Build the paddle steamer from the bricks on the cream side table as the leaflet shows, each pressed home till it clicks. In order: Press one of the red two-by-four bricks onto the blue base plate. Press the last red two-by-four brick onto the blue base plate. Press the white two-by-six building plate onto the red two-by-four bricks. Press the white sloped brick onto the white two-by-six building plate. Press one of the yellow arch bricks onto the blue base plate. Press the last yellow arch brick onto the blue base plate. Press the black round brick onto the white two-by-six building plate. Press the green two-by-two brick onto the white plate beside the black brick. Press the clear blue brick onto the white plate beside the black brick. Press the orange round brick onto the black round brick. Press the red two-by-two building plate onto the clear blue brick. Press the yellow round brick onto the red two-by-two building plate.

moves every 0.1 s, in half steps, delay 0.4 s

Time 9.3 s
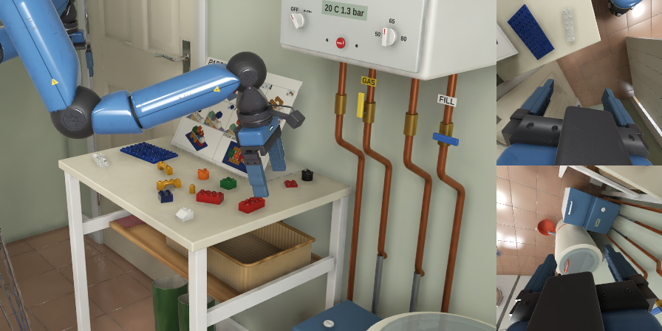C521 R515626552523597509536483592094e424588540 L373614723505600507401506486094e337583652

hold
R500504500 L500504500
R500514500e500514500 L500514500e500514500
R499526498e500530500 L500526500e500530500
R500538500e500540500 L500538500e500540500
R500548500e497542500 L500546500e499542498
R500550500e497542500 L500550500e497542497
R500544500e500540500 L500544500e499540498
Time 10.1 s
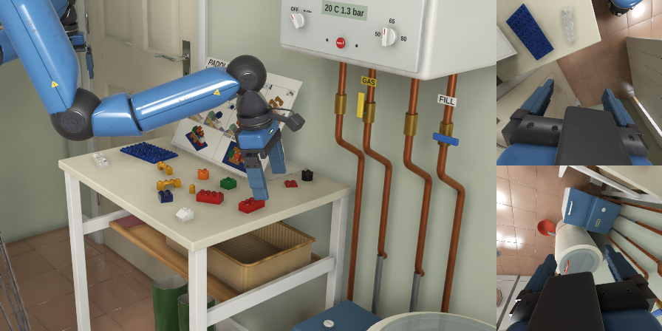C521 R515628552523597509536483592094e424589540 L373617723505600507401506486094e337584651

R500538500e500540500 L499540498e500540500
R500536500e500540500 L499538498e500540500
R500538500e500540500 L500538500e500540500
R500538500e500540500 L500538500e501540502
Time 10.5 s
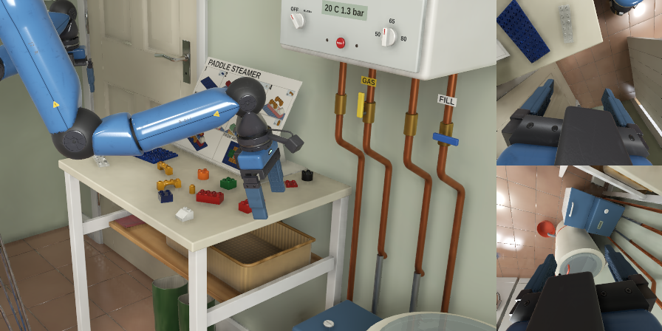C521 R515639552523597509536483592094e424598540 L373627723505600507401506486094e337593651

R500540500e500540500 L500540500e500540500
R500538500e500540500 L500538500e500540500
R499538498e500540500 L500538500e500540500
R499538498e500540500 L500538500e500540500
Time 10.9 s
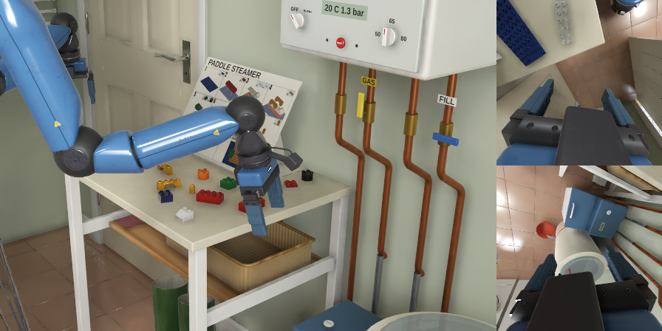C521 R515648552523597509536483592094e424607540 L373636723505600507401506486094e337602651

R500532500e503540500 L500532500e501538502
R500520500e503532500 L500520500e501532504
hold
hold
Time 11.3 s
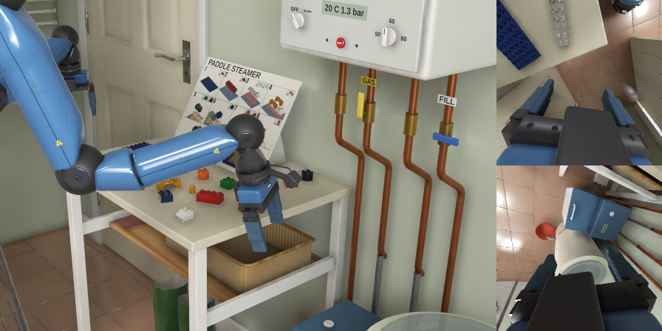C521 R515656552523597509536483592094e424616540 L373645723505600507401506486094e337611651

L497500500
hold
R500502500
R498500504500504500460
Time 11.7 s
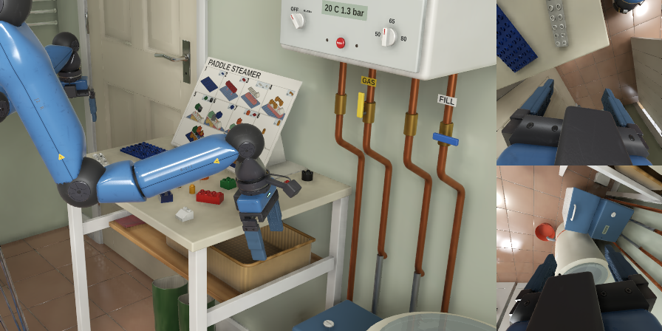C521 R515660552523597509536483592094e424622540 L374649723505600507401506486094e337618652

R489494522504522502500
R479490540507542502500
R475490551508552501500
R473494556511556501500
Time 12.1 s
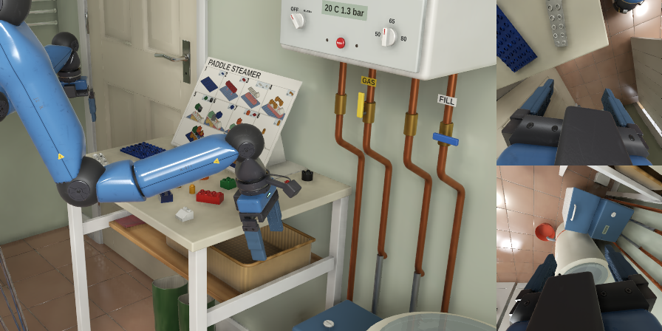C521 R515660552523597509536483592094e424622540 L373649723505600507401506486094e337617652

R474496557513558503500
R475496554511558501500
R473496556511556501500
R473496556513556500500
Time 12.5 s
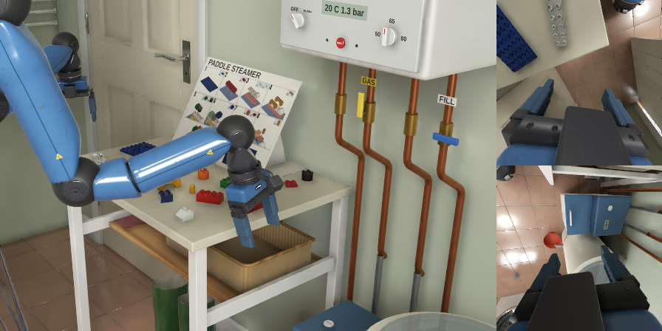C521 R510658561524597507564479574073e421623542 L373649723505600507401506486094e337618652

R473494556513558500500
R473494556513558500500
R473496556513558500500
R475496554514556499500
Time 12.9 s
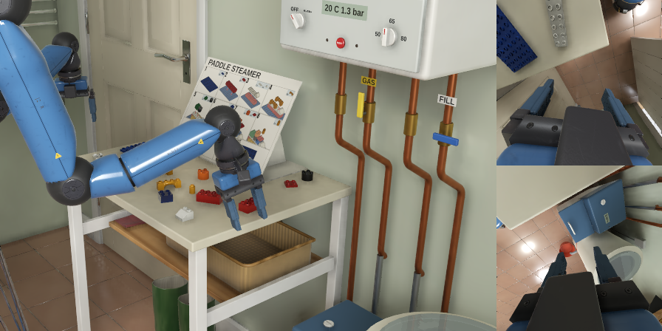C521 R504657573526596504589474538054e417624545 L373649723505600507401506486094e337618652

R475494554514556499500
R473494556514558499500
R473496556513558497500
R473496556515556496500
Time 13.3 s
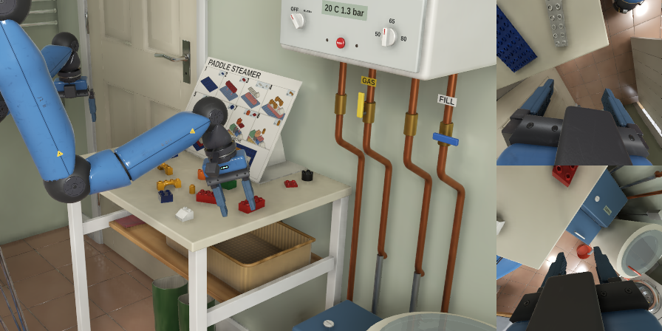C521 R498656586528596501596472493054e415624548 L373649723505600507401506486094e337618651

R473496556516556497500
R473496556516556497500
R473494556515556496500
R475494554515556496500
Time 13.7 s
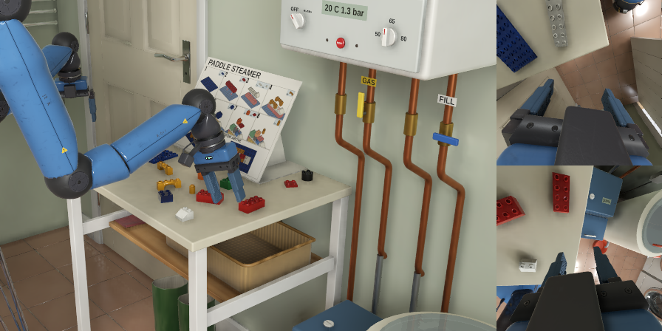C521 R492655598530595498582473450054e414624552 L373649723505600507401506486094e337618651

R475496554515556496500
R473496556516558495500
R473498556516558495500
R475498554516556495500
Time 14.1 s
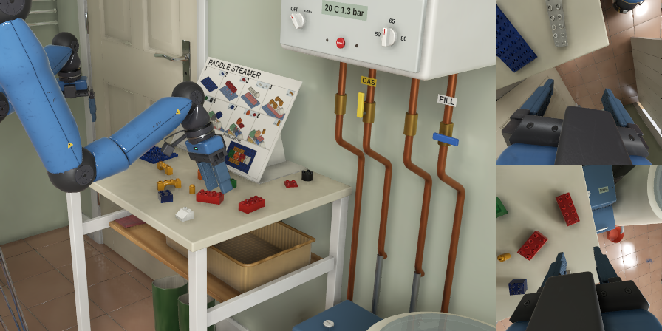C521 R486654611532595495552478417054e414623558 L373649723505600507401506486094e337618651

R475500551516556492500
R478506549515552493500
R488520539513542494500
R497528525510530497500
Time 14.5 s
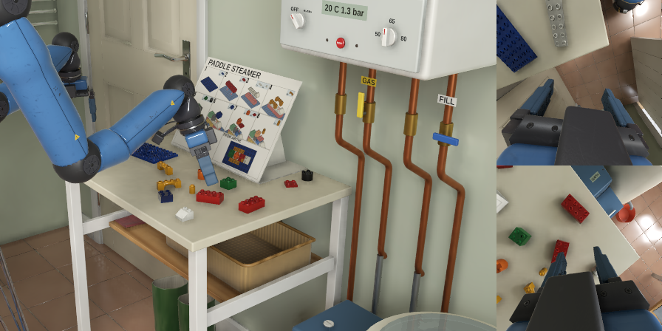C521 R480654623533594492511488401054e415620565 L373649723505600507401506486094e337618651

R500518513506516498500
hold
hold
R500500497
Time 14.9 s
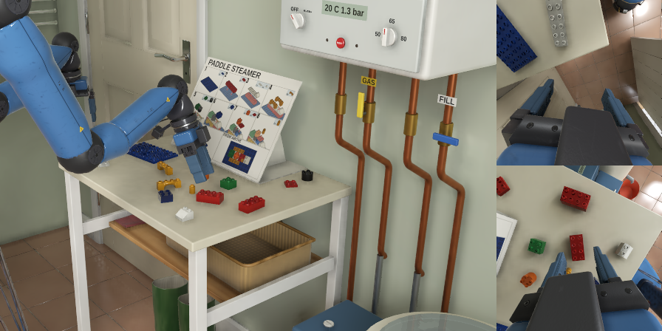C521 R477657632535593489475498403054e415618572 L373649723505600507401506486094e337618651

hold
hold
hold
hold
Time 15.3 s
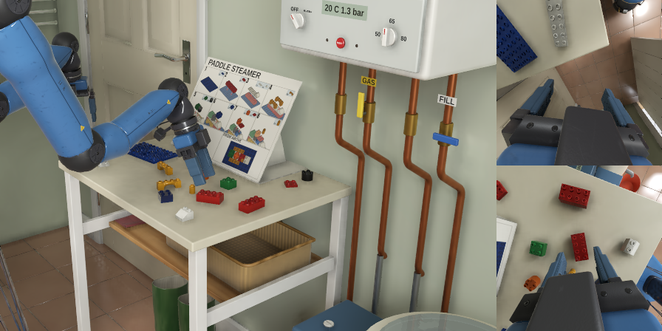C521 R477658634535593489470500405054e415617573 L373649723505600507401506486094e337618651

R506514498
R509528495
R512536496
R515536496
R512530496
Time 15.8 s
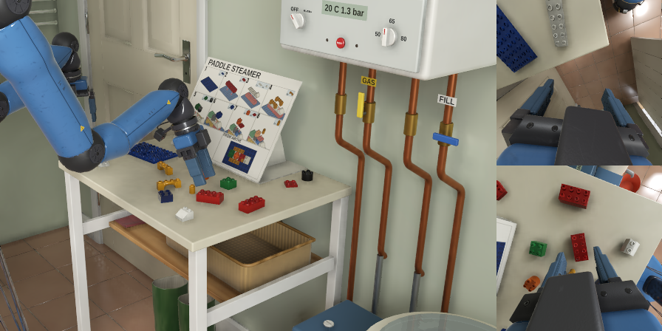C521 R477659633535593489470500404054e415617572 L373649723505600507401506486094e337618651

R507522496
R504512499
R502504499
hold
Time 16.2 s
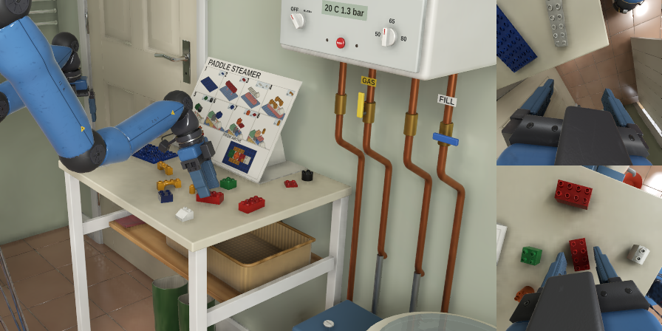C521 R480667632535593489470500404054e416617572 L373649723505600507401506486094e337618651

R500498500500500500460
R500498500500500500460
R500500500500500500460
hold
R500498500500500500462
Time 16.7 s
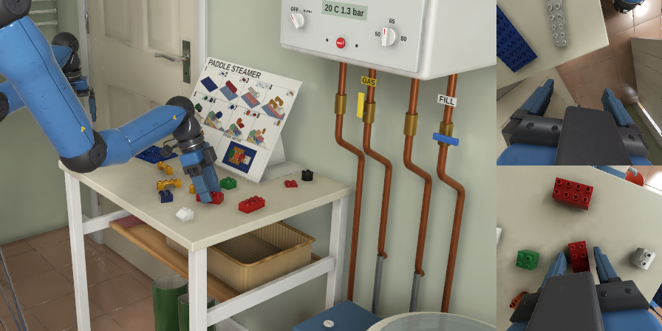C521 R481669632535593489470500404054e416617572 L373649723505600507401506486094e337618651

hold
hold
R499500498
hold
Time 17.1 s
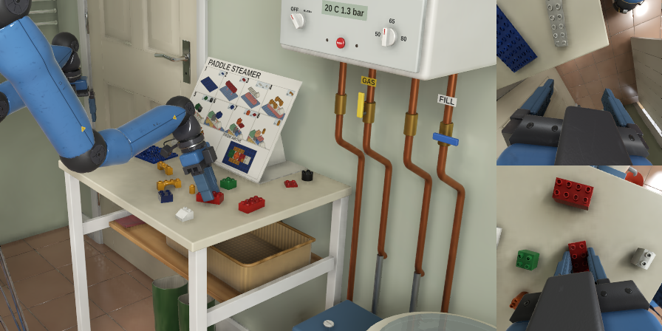C521 R481669632535593489470500405031e416617572 L373649723505600507401506486094e337618651

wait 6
R500498503
hold
hold
hold
R499474498
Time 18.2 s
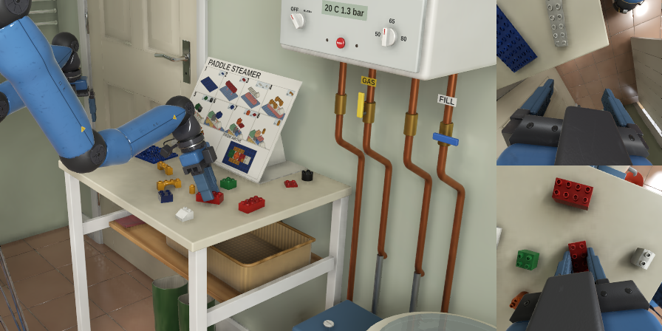C521 R481669632535593489470500405031e416617572 L373649723505600507401506486094e337618651

R497448500500496500500
R489436499500482503500
R480436498498468507500
R472452497499456508500
R467470498499446508500
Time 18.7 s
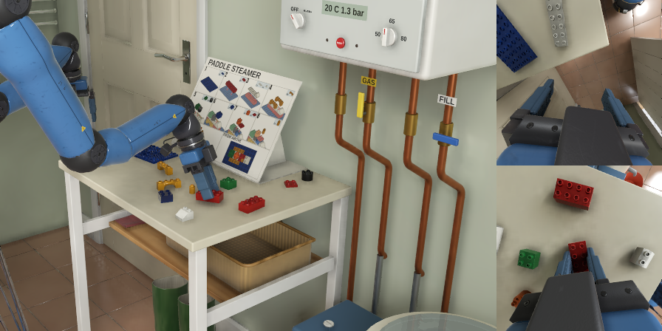C521 R481667632535593489470500404031e416617572 L373649723505600507401506486094e337618651

R465482498499442506500
R462482498501442504500
R462484498503442503500
R462484498501442502500
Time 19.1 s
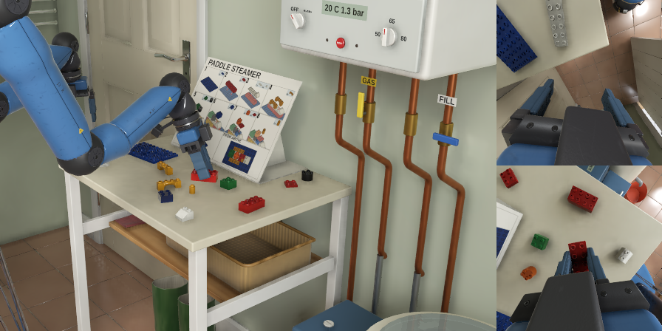C521 R476654632533594497493499400031e415619569 L373649723505600507401506486094e337618652

R462482498502442499500
R462480498503442497500
R462482498503442495500
R463484496503446495500
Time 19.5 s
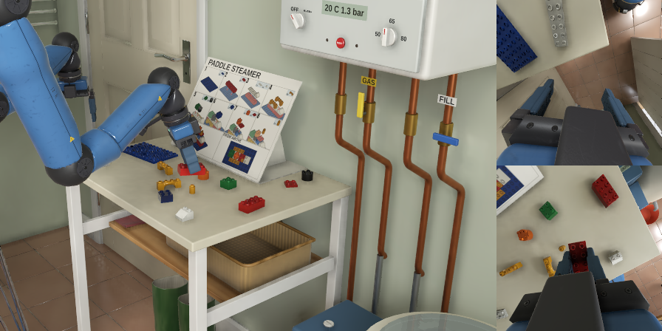C521 R468650632528595511537500407031e411622563 L373649723505600507401506486094e337618652

R477490498503468497500
R493496498500490500500
hold
R501500502
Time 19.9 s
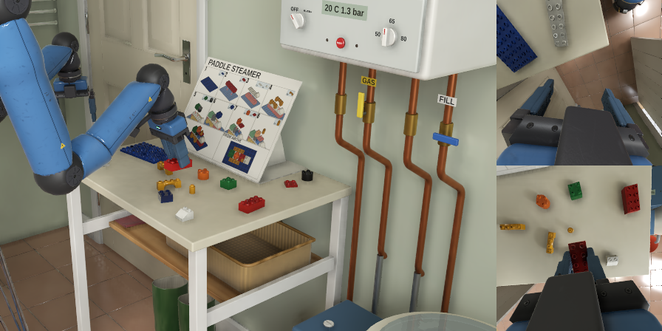C521 R461646631523595523570501429031e407624557 L373649723505600507401506486094e337618652

hold
B504498503
B510495509
B517492516
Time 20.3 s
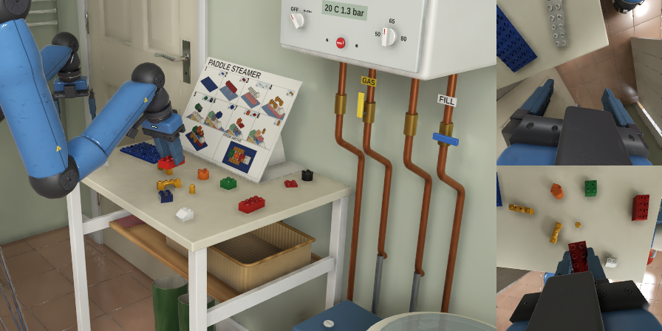C521 R457644630519594528583500444031e406625555 L373649723505600507401506486094e337618652

B523490521
B528488525
B531486528
B532485529
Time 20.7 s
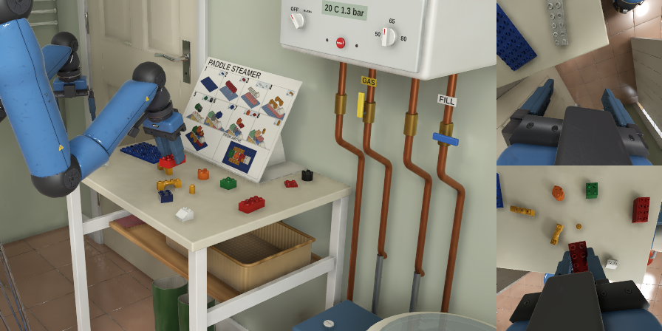C521 R457644632519594528584500445031e408625556 L373648723505600507401506485094e338618652

B532486529
B531487529
B528487526
B524489522
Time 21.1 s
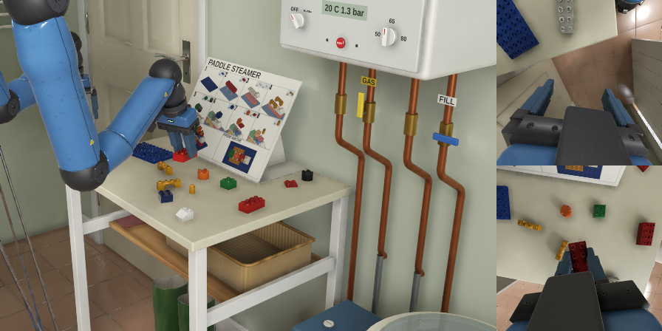C521 R465644646517594530588500452031e420625566 L373649730504600507403506478094e343618656

B518492517
B511495511
B504498504
hold
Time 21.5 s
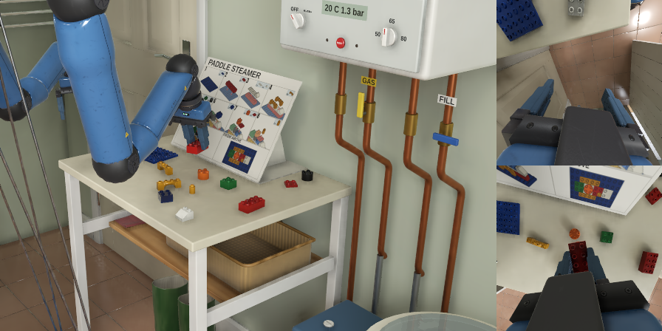C521 R471644662514594531591500459031e434625578 L373649738504600507405506469094e349618661

hold
hold
hold
hold
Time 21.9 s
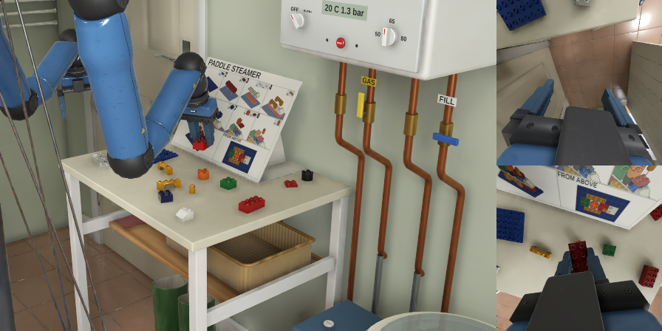C521 R473645668513594531593500463031e439625583 L372649741503600507406506466094e351618663

R487500516498490501500
R470502532497480500500
R455508547497472500500
R446514560496464501500
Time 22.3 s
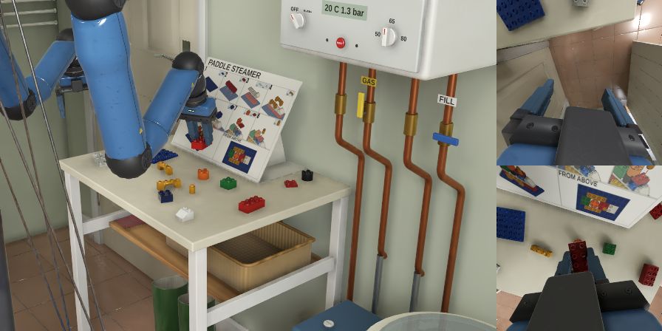C521 R473644668513594531593500463031e438625583 L372649741503600508406506466094e351618663

R436518573496456501500
R428520582497450503500
R425522585498448501500
R421520587501446502500
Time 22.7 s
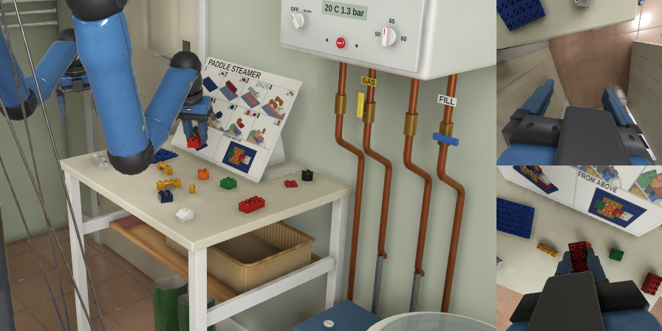C521 R467645674509595531597499475031e439624588 L372649741503600508406506466094e351618663

R421520587503446503500
R423520586504448505500
R422522584505448503500
R425524582508450504500
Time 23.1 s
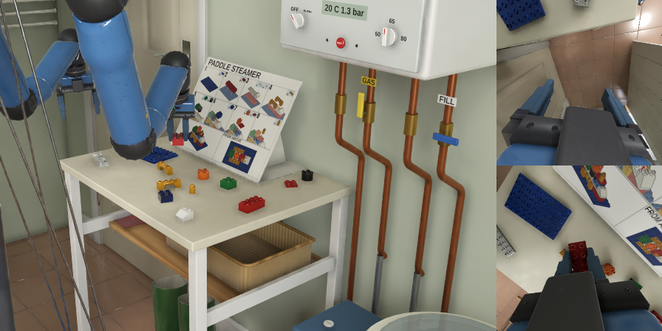C521 R451650692497596529599500512031e438619601 L372649741503600508406506466094e351618663

R434526574508456504500
R447528561507462502500
R465530539507474502500
R481530521504486502500
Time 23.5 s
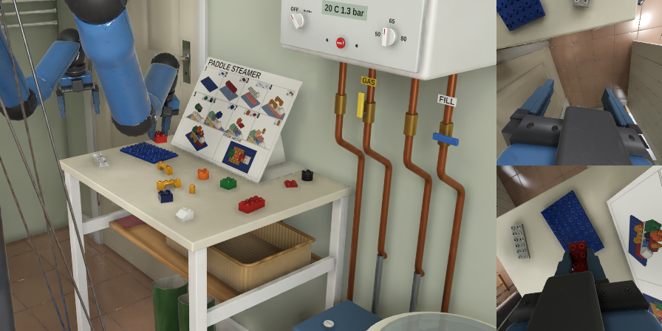C521 R434655711483595526586501551031e436610617 L372649741503600508406506466094e351618663

R494520508
R500504503
hold
hold
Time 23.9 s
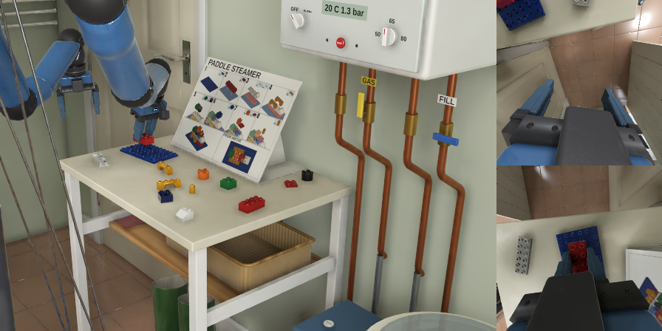C521 R422661724474594524569500572031e433597631 L372649741503600508406506466094e351618663

R502506499
R502510499
R502506499503500500500
hold
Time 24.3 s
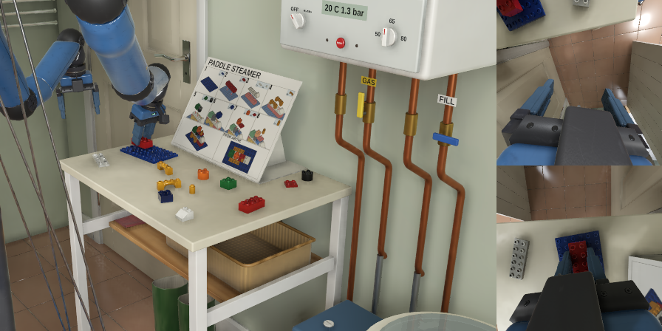C521 R421664726473593524567500575031e433595633 L372649741503600508406506466094e351618663

hold
hold
hold
hold
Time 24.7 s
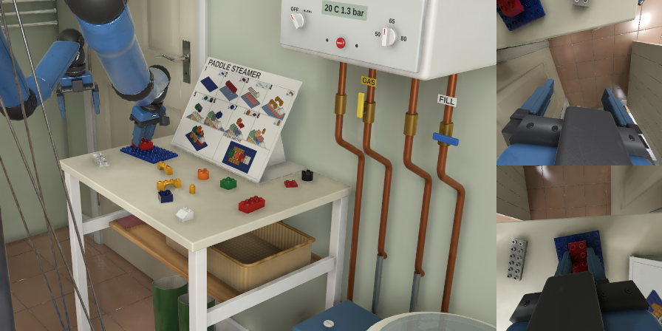C521 R421666726473593525567499575031e433595632 L372649741503600508406506466094e351618663

R497502500
R496502498
R499502498
R499504498
R500512497
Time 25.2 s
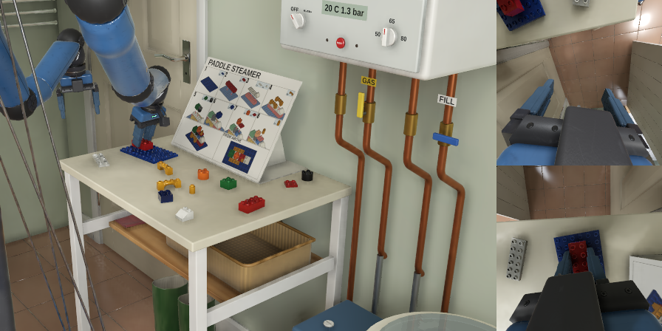C521 R421666725473593525567499575031e433596632 L372649741503600508406506466094e351618663

R499520496498500501500
R500534490497500500500
R500546487
R499544486494500499500
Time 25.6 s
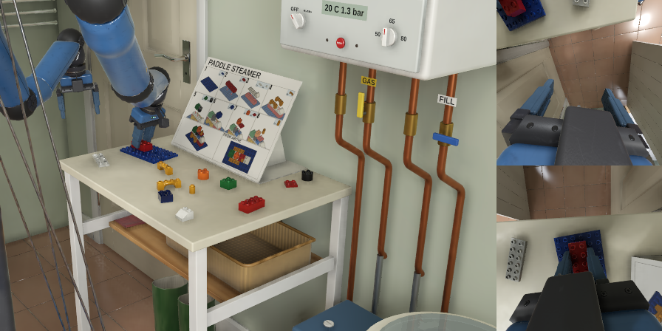C521 R420667725473593525567499575031e433596632 L372649741503600508406506466094e351618663

hold
hold
R501522492
R500504497496500498510
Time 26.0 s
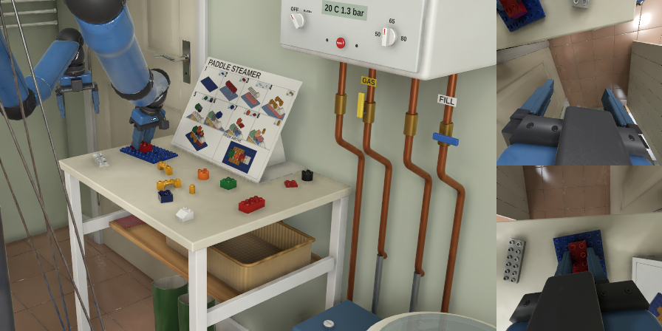C521 R420668725473592526567499574031e433594633 L372648740504600508406506466094e351617663

R502500499
hold
hold
hold
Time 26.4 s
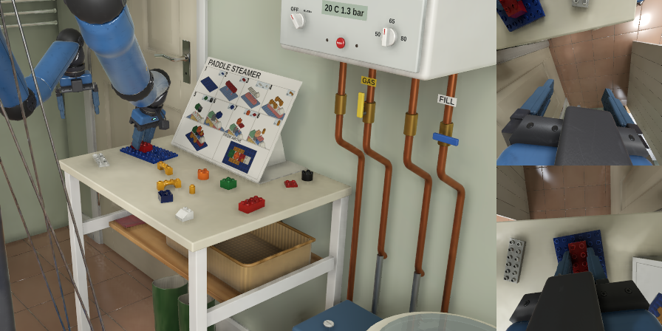C521 R420668725472593526567499574031e433595633 L372649740503600508406506466094e351618663

R500498500500500500500
R500496500500500500513
R503482495500502500500
R510466487500506500500
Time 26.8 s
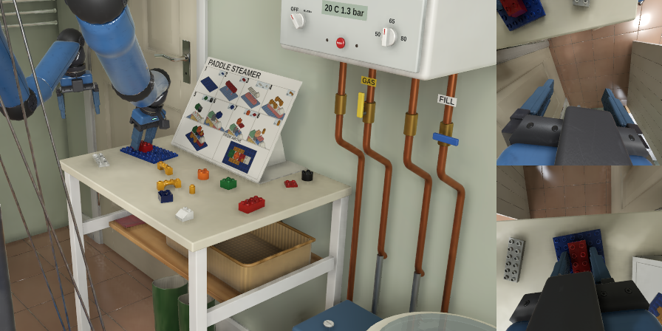C521 R421668725473593525567500574041e433595633 L372649741503600508406506466094e351618663

R528466467496514498500
R545474445493522498500
R560482425492532499500
R570488412492538499500
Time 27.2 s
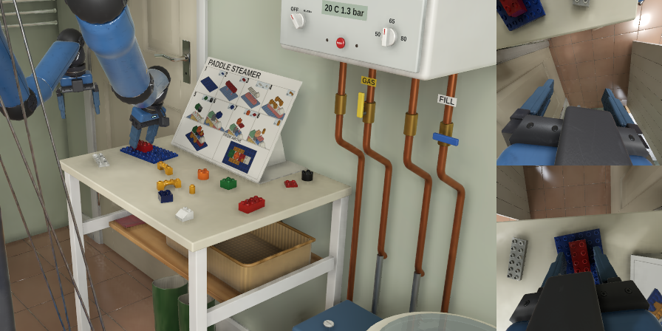C521 R421665725473593525568500574054e433596632 L372649741503600507406506466094e351618663

R575492405492540499500
R575494403492540496500
R577494401492542496500
R577494401493542498500
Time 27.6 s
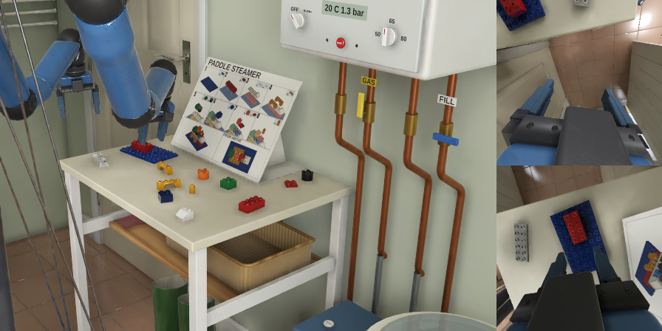C521 R432659711479594525581502559054e436608619 L372649741504600507406506466094e351618663

R577494401495542497500
R577494401496542498500
R577494401496542498500
R577494401497544497500
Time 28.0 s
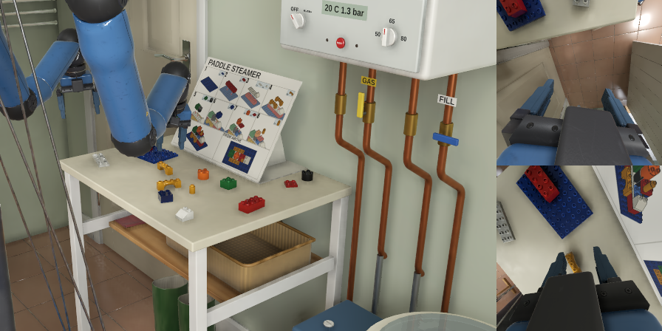C521 R449657690489596526595503530054e438619601 L372649741504600508406506466094e351617663

R576494400499544496500
R576494400500542497500
R576494400500542497500
R576496400500544497500
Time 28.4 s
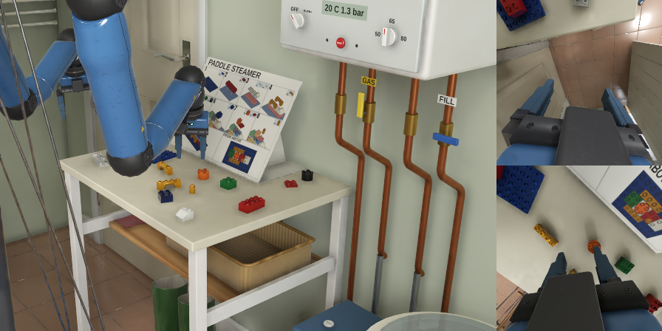C521 R466656668499597525600501499054e439624585 L372649741503600508406506466094e351617663

R576496400502544496500
R574498401505542496500
R569502410505538496500
R561510422503532497500
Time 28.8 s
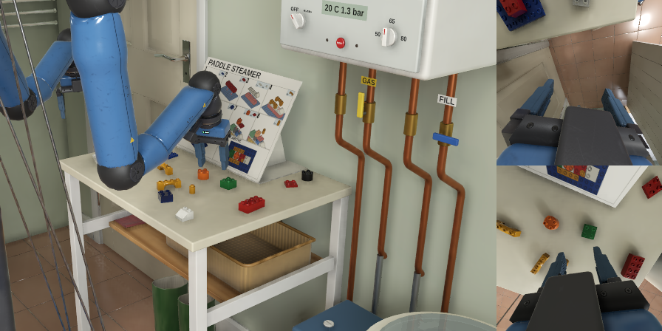C521 R483654646509596525594500466054e436627572 L372649741504600508406506466094e351618663

R548522448503524497500
R533530471502516499500
R518520488500508497500
hold
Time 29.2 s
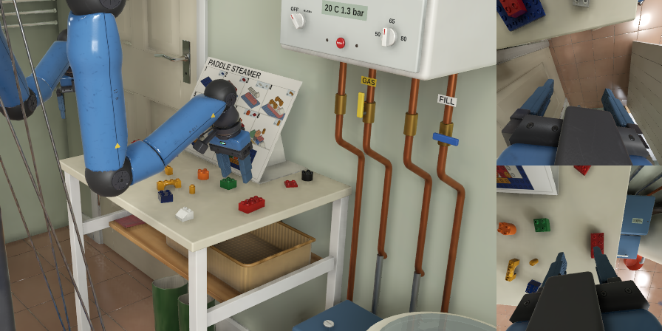C521 R498654626518595524580500440054e431627564 L372649741504600508406506466094e351618663

hold
hold
R503514503
R505528506
